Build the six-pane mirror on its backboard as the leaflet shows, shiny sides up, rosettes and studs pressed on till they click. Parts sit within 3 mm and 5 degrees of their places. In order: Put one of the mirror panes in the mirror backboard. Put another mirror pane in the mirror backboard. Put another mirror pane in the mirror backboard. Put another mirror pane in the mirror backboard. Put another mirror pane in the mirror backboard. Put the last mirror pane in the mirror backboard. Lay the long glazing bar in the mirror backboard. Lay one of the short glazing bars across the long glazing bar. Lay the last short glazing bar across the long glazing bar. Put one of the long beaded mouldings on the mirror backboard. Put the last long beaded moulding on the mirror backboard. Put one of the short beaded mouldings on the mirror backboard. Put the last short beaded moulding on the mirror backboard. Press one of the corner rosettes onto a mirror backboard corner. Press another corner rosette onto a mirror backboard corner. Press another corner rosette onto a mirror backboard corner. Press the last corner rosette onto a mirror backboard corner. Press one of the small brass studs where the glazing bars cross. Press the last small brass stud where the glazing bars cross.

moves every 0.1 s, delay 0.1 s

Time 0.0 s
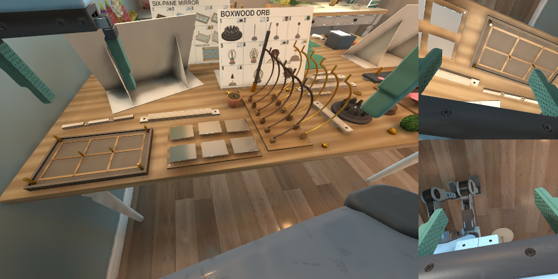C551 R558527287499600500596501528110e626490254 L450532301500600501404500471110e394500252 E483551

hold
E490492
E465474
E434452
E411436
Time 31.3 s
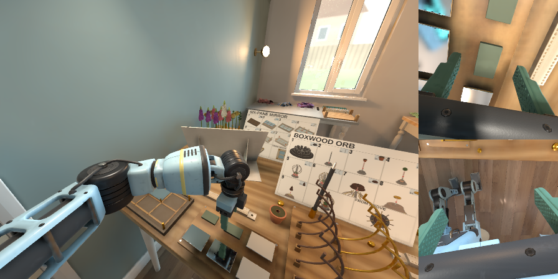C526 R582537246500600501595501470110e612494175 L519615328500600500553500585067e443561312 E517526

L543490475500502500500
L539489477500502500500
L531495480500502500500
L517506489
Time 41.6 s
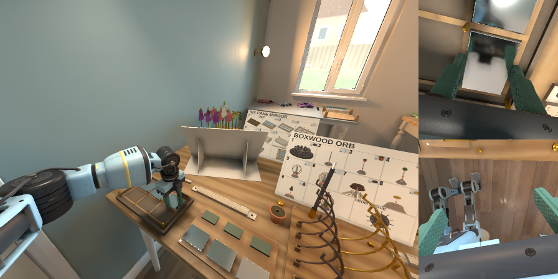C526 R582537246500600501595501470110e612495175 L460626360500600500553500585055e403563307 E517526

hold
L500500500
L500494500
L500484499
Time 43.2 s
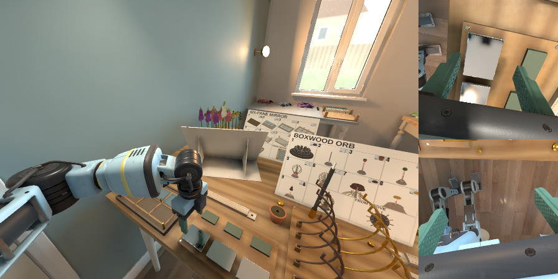C526 R582537246500600501595501470110e612495175 L485611325500600500554500584069e409559310 E517526

L502514497
L500506500
hold
hold
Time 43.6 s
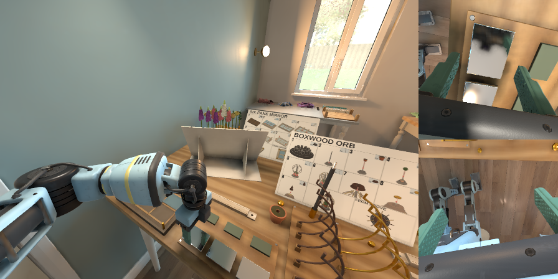C526 R582537245500600501595501470110e612494175 L487616322500600500554500584070e410560310 E517526

L499511500
L499522501499498500500
L499522501
L500515500
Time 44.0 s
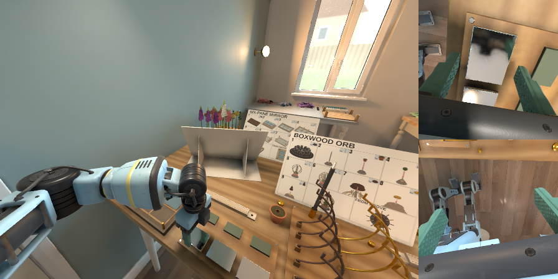C526 R582537245500600501595501470110e612494175 L486622322500600499553501585070e410564310 E517526

L500508500
hold
hold
L500500500500500500460
L500500500500500500460
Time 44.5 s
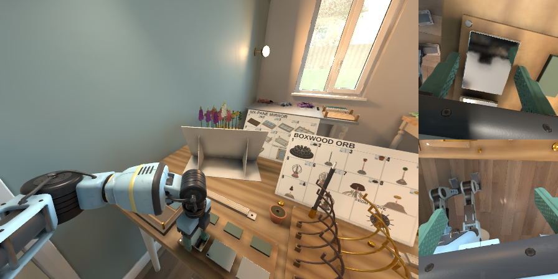C526 R582537245500600501595501470110e612494175 L486625322500600499553500585070e410565309 E517526

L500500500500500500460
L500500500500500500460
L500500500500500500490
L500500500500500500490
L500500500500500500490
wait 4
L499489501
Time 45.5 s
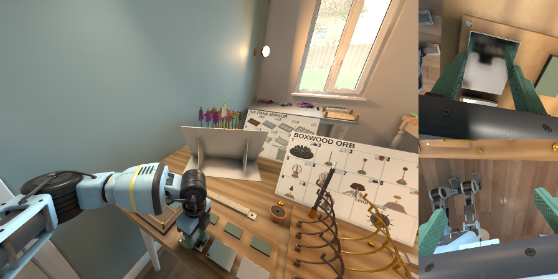C526 R582537245500600501595501470110e612494175 L486625322500600499553501585055e410565309 E517526

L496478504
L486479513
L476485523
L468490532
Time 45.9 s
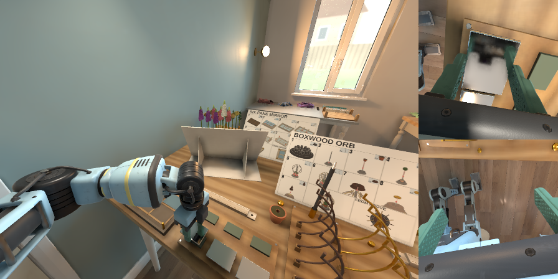C526 R582537245500600501595501470110e612494175 L483618325500600500553500585055e408562309 E517526

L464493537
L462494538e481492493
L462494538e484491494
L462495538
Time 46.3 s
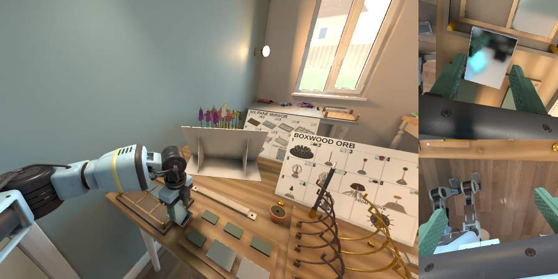C526 R582537245500600501595501470110e612495175 L468615340500600499553501585056e399559306 E517526

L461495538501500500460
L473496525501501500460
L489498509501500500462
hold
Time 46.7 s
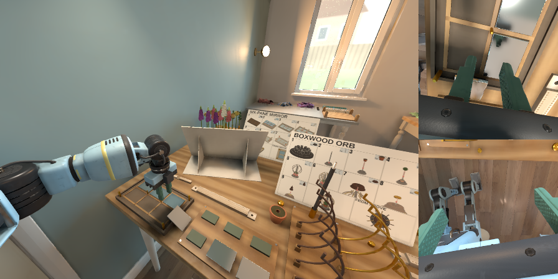C526 R582537245500600501595501470110e612494175 L453612355501600500553500585016e394557304 E517526

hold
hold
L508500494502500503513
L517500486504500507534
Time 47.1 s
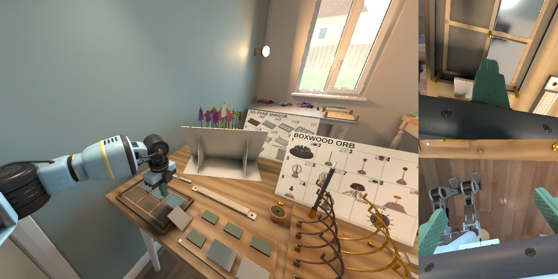C526 R582537245500600501595501470110e612494175 L453612355500600500553500585000e394557304 E517526

L525500479506500511500
L530500476508500513540
L532500474508500514530
L531500475508499514528
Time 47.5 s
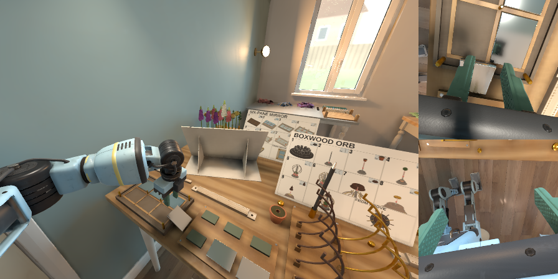C526 R582537245500600501595501470110e612494175 L463612347486599509553500585041e401556308 E517526

L525504479507500512500
L517508485505500509500
L506512493502500505500
L499514500
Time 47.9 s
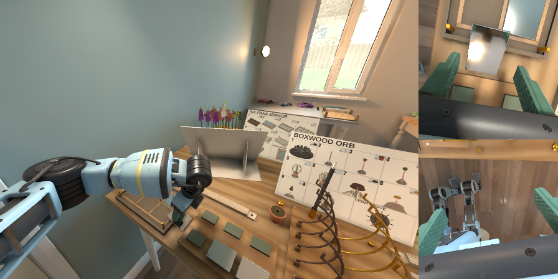C526 R582537245500600501595501470110e612494175 L474614337467592520552500585069e416558312 E517526

L497509502
hold
L500500500
hold
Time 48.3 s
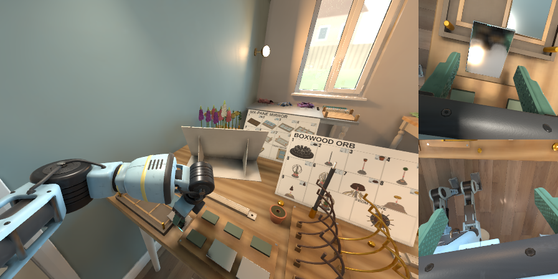C526 R582537245500600501595501470110e612494175 L473618338467592519552501585069e416559312 E517526

hold
L496510502e496501499
L493519503500501500500e494506498
L493519503e495507498
L494514503
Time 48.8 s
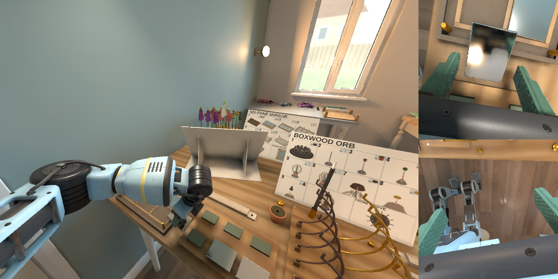C526 R582537245500600501595501470110e612495175 L472622339467592520553501585069e415560311 E517526

L497507502
hold
hold
L500500500500500500460
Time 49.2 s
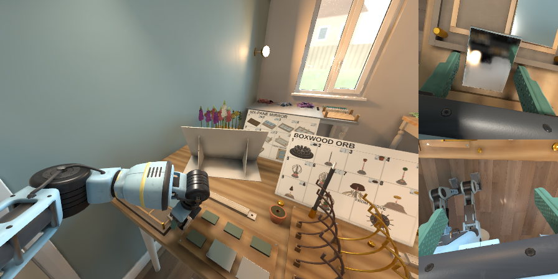C526 R582537246500600501595501470110e612495175 L470626339467592520553501585069e414561311 E517526

L500500500500500500460
L500500500500500500460
L500500500500500500490
L500500500500500500490
L500500500500500500490
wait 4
L499489501
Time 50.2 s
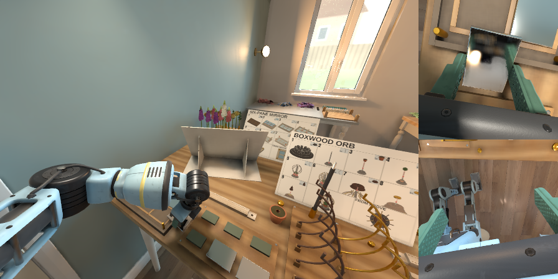C526 R582537246500600501595501470110e612495175 L470626339467592520553501585055e414561311 E517526

L495479502500500499500
L484479508498500497500
L471486514496500495500
L461490520496500493500
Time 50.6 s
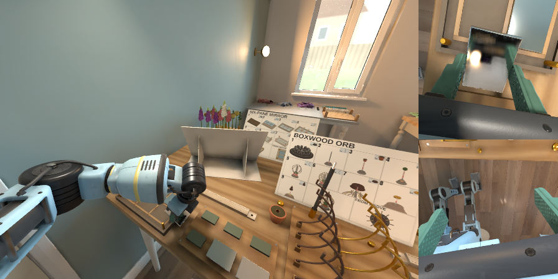C526 R582537246499600501595501470110e612495175 L465618342470594518553501585055e406558309 E517526

L455493522496500492500
L453494523495500492500
L453494523495499492500e467493483
L454494523495499492500
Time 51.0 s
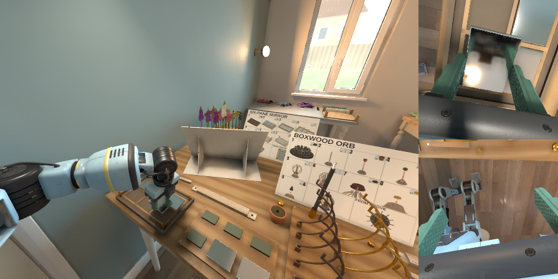C526 R582537245500600501595501470110e612495175 L448616351480597512554501584055e393556304 E517526

L454493523496500492500
L453493523496500492500
L455494522496500492500
L465498520496500493500
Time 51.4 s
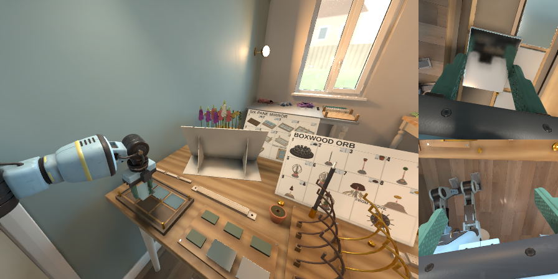C526 R582536245500600501595501470110e612494175 L427612361493600505553500585055e383554298 E517526

L475503517497500495500
L487512510499500497500
L497517504
L500511500
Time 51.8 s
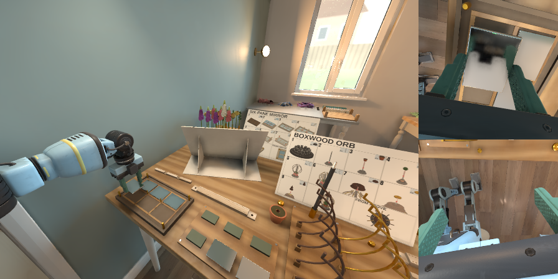C526 R582536245500600501595501470110e612494175 L415614368501600500553499585055e383556297 E517526

L500503500
hold
L501500500
hold
hold
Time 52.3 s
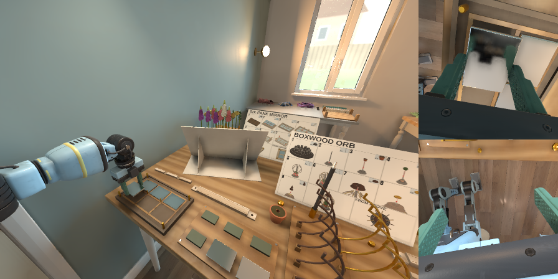C526 R582536245500600501595501470110e612494175 L415617368501600500553499585055e383557298 E517526

L500506500501500499500
L500513500503500499500
L499514500503500499500
L499510500503500498500
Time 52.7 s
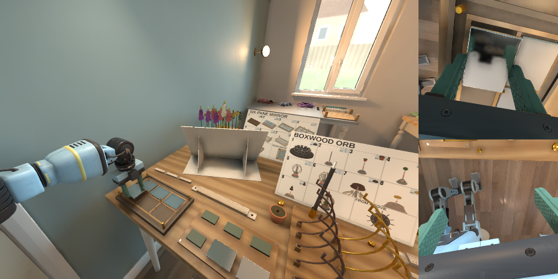C526 R582536245500600501595501470110e612494175 L415621368502600503553496585055e382558296 E517526

L500507500
L500507499
L500506500
L500505500
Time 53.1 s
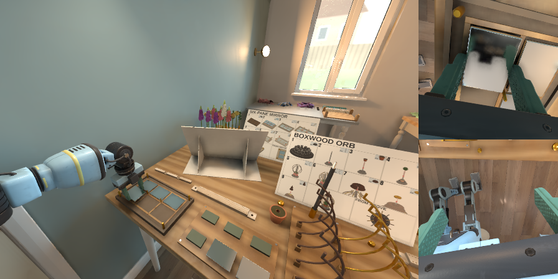C526 R582536245500600501595501470110e612494175 L415624368504600505553494585055e381560296 E517526

hold
hold
hold
L500501500499500500510
L500501500499500500509
